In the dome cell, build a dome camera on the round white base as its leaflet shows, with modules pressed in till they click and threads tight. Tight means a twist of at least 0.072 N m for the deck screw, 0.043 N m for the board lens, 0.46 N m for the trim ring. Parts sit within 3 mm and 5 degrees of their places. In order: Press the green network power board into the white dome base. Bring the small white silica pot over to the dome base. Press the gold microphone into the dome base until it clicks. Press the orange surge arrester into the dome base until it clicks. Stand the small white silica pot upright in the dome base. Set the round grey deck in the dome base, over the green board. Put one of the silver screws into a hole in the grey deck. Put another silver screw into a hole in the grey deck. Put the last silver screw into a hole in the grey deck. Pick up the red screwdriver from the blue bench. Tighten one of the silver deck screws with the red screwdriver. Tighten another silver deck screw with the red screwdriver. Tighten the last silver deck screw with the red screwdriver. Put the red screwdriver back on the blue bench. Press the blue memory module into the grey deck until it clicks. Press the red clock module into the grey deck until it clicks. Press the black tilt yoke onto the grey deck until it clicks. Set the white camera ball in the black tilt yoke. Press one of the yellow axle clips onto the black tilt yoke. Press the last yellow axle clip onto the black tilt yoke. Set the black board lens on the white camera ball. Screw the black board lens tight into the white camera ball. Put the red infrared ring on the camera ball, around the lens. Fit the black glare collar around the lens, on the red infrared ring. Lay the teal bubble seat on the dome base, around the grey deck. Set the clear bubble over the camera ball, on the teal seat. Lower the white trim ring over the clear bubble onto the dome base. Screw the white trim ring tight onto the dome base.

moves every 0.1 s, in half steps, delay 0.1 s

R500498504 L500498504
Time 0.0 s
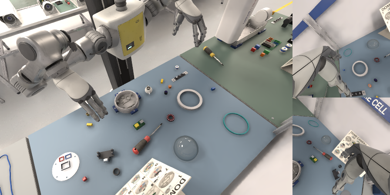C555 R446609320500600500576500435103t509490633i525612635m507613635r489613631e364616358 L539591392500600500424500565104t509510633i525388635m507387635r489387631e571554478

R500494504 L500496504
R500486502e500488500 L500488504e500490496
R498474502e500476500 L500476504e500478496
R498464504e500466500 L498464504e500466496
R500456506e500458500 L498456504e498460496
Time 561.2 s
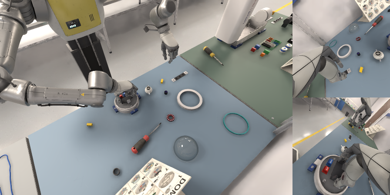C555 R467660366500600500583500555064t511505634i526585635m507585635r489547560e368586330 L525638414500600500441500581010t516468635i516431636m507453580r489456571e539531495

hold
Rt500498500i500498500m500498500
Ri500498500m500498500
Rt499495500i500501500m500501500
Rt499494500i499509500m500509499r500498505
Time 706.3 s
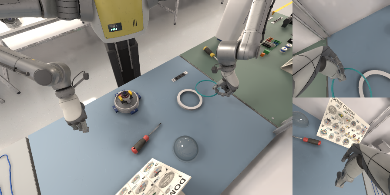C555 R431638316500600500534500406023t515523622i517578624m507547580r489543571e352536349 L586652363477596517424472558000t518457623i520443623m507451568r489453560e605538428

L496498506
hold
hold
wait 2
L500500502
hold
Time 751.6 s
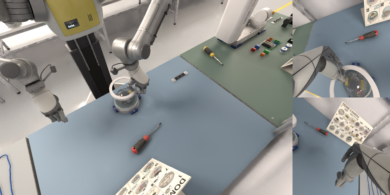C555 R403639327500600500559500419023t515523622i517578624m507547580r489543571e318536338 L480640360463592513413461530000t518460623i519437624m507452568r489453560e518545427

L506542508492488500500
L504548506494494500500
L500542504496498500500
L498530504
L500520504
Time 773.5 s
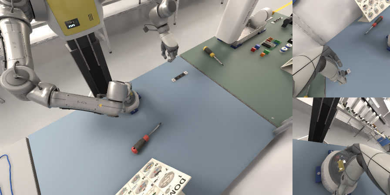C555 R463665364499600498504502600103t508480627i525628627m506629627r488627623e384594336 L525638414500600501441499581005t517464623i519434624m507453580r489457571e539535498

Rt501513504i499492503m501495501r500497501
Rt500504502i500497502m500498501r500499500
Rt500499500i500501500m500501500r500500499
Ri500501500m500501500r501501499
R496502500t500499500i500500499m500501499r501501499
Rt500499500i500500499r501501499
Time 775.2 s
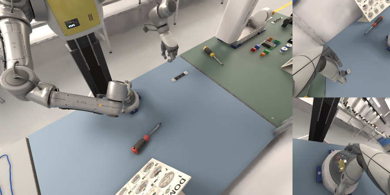C555 R463665364500600497504503600103t506465618i525636618m506637618r488637614e384594336 L525638413500600501441499581005t517464623i519434624m507453580r489457571e539535497

R502498496500418500500
R506498496498400502500t500499500
R506498498498392502500
R506498498498390502500
R506498500498390502500t500501500
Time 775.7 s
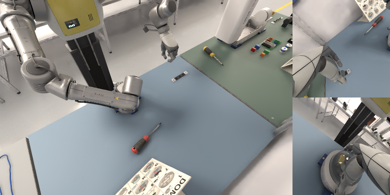C555 R464666363503600498436503576103t506464618i525636618m506637618r488637614e402590343 L525638413500600501441499581005t517464623i519434624m507453580r489457571e539535497

R506496500498390502500
R506496504498390500500
R506498506498388500500
R504498506498388500500
R502498508498390502500
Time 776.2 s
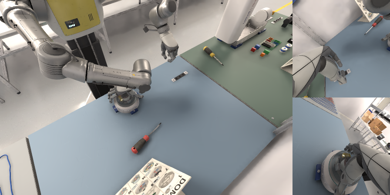C555 R467665363504600501401504487103t506465618i525636618m506637618r488637614e416580351 L525638413500600501441499581005t517464623i519434624m507453580r489457571e539535497

R502498508498390502500
R500498510498390500500
R498498510498388498500
R496498510500390500500
R494498510500390500500
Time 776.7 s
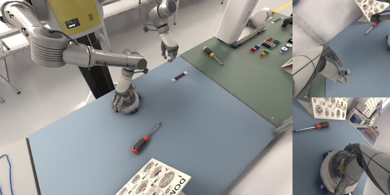C555 R468665365502600503459504409103t506465618i525636618m506637618r488637614e417567350 L525638413500600501441499581005t517464623i519434624m507453580r489457571e539535497

R492498510500390500500
R490498508500390500500t500499499
R490496506500392498500
R488496506502392498500
R488498504502394498500e452454476
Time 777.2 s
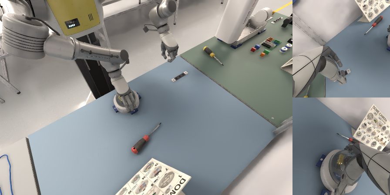C555 R466666368498600503555504416103t506465618i525636618m506637618r488637614e409554344 L525638413500600501441499581005t517464623i519434624m507453580r489457571e539535497

R488498502502408500500
R490496500502428500500
R494496500502460498500
R496498500502486498500
hold
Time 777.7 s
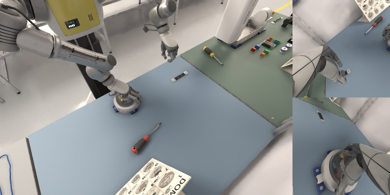C555 R464665368496600501596504474103t506465618i525636618m506637618r488637614e401544341 L525638413500600501441499581005t517464623i519434624m507453580r489457571e539535498

hold
Rt500502502i500498502m500498502r500499501
Rt500504505i500495504m500495504r500496504
Rt500504506i500495505m500495505r500496504
Rt500504504i500495504m500495504r500495504
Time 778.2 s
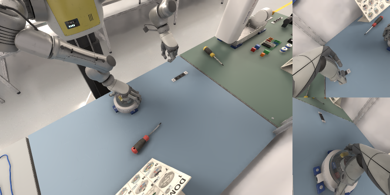C555 R464665368497600502597504475103t506468621i525633621m506634621r488635616e400544340 L525638413500600501441499581005t517464623i519434624m507453580r489457571e539535497

Rt501505503i500495504m500499500r500495504
Rt501506502i500498501m500500499r500495504
Rt501504502r500496504
Rr500495504
Rt500499500r500500499
Rt499498499i500496502m500499501r500497501
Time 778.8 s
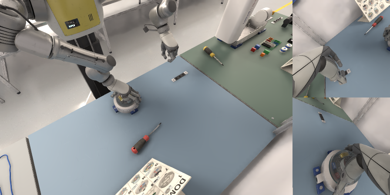C555 R464665368497600502597504475103t507475626i525631623m506633621r488629621e400544340 L525638413500600501441499581005t517464623i519434624m507453580r489457571e539535497

Rt499504502i500493503m500497501r500496501
Rt498512505i499489505m500495502r501497501
Rt498513505m500495501r501497501
Rt498511504i499490505m500495502
Rt498509503i499489505m500495502
Rt498510503i499488505m500494502r500497501
R494500502500504500500t498510503m500494502
R496500502500528500500t497510503
R498500502500554500500t497510503e516526504
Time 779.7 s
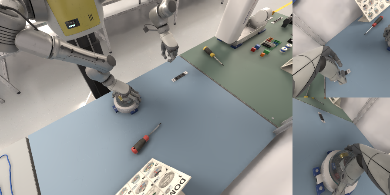C555 R465665368497600502596503474103t508480628i525628625m506630623r488628622e400545340 L525638413500600501441499581005t517464623i519434624m507453580r489457571e539535497

R502500502500582500500t497510503m500495502
R504500500500602502500t497510503
R504500498500610502500t497510504e556548530
R502500496498612502500t497510504
R502500496498610502500t498512504i498489505m499495502
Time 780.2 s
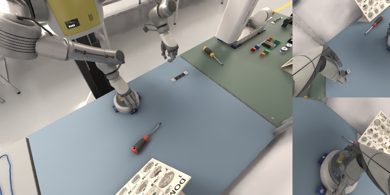C555 R467665367499600504553504415103t507479628i526627625m507630623r489627622e408554343 L525638413500600501441499581005t517464623i519434624m507453580r489457571e539535497

R500500494500610500500t498513504i498490504
R498500494500612500500t498513504
R496502494500612502500t498513504
R496502494500610502500t498513504i498491504r500498501
R494500494500610500500t498513504
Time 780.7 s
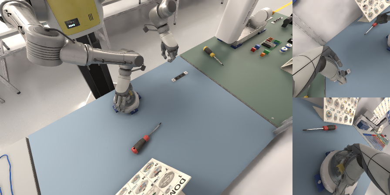C555 R467665365502600503457504410103t507478628i526626626m507629624r488627622e417567350 L525638413500600501441499581005t517464623i519434624m507453580r489457571e539535497

R492500494500612500500t498513504
R492500494500612500500t498513504i498490504
R490500496500610498500t498514505
R488500496500610498500t498514505
R488500498502612498500t498514505
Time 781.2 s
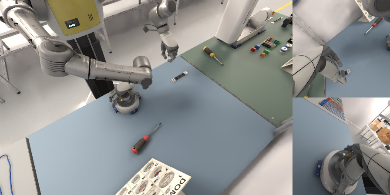C555 R466665363503600499401503487103t507479628i526626626m507629624r488627622e416580351 L525638413500600501441499581005t517464623i519434624m507453580r489457571e539535497

R488502500502612498500t498514505m500496502r501498501
R488502500500612498500t498514505
R488502502500612498500t498515504i497492503
R490502504502614498500t499515505r499497502
R490500506502612498500t499515505r499496502
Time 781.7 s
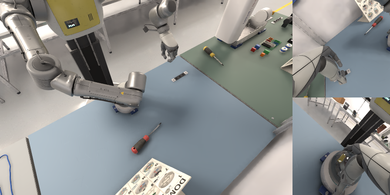C555 R464665363502600496435504576103t507478628i528625627m507629625r489627622e403590344 L524638413500600501441499581005t517464623i519434624m507453580r489457571e539535497

R494500506502598498500t499514505i495492503r499495502
R496500506502576498500t500515505i495493503r500495502
R498500502504546498500t500515505
Rt500515505
Rt500515505r499494503
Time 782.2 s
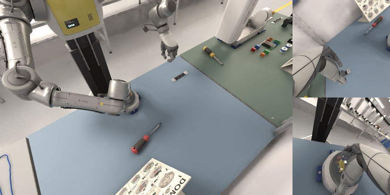C555 R462665365499600495501505600103t507479628i527625627m508629625r490627622e385595336 L524638414500600501441499581005t517464623i519434624m507453580r489457571e539535497

Rt501515505
Rt500511504i496495502m499497501r499495502
R502500498502508500500t500504501i499498500m500499500r500499500
Rt500499500i500500499m500500499r500500499
Rt500499500i500501500m500501500r500501499
Rt500499500i499501500m499501499r500501499
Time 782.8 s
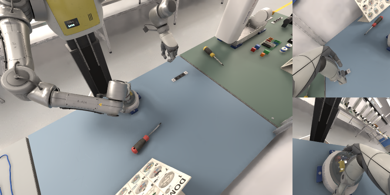C555 R462665365499600496503504600103t507478627i528625626m509630624r490628622e384595336 L524638413500600501441499581005t517464623i519434624m507453580r489457571e539535497

Rt500499500i499501500r500501499
Rt500497497i499502498m500503497r500503497
Rt499493493i498508492m499507494r500507494
Rt499490491i497511489m499508493r499508493
Rt499489492i498508492m499504496
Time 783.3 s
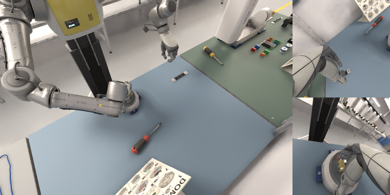C555 R463665364499600497505503600103t507476626i527630623m508634621r490632618e384596336 L525638413500600501441499581005t517464623i519434624m507453580r489457571e539535497

Rt498484489i499503497
Rt498483488i499500501
Rt499489490
Rt500497496
Rt500497498
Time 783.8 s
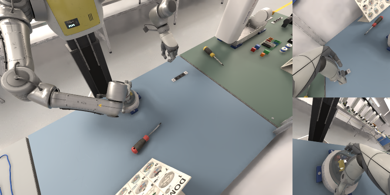C555 R463665364499600497505503600103t506466618i525638617m507638617r489638613e384596336 L525638413500600501441499581005t517464623i519434624m507453580r489457571e539535497

hold
hold
hold
Rt500501500
hold
hold
Rt500499499
Rt500498499
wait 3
R498484502
R496468502
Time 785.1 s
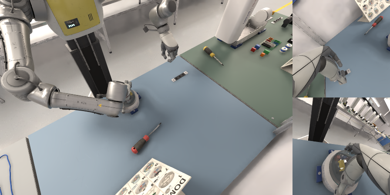C555 R463666364499600497505503600103t506463617i525638617m507638617r489638613e384596336 L525638413500600501441499581005t517464623i519434624m507453580r489457571e539535497

R496440500
R496416498500498500500
R488402494500488500500
R476402486500474500500
R460424474500456500500
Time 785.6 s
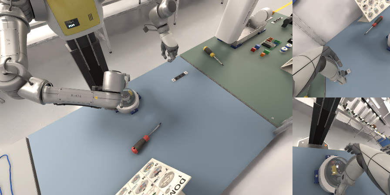C555 R462649364500600496502504600103t506463617i525638617m507638617r489638613e382586333 L525638413500600501441499581005t517464623i519434624m507453580r489457571e539535497

R448448464500444502500
R442470460500436502500
R440482458500434502500
R440488458500434502500
R440490460500432502500e502456496
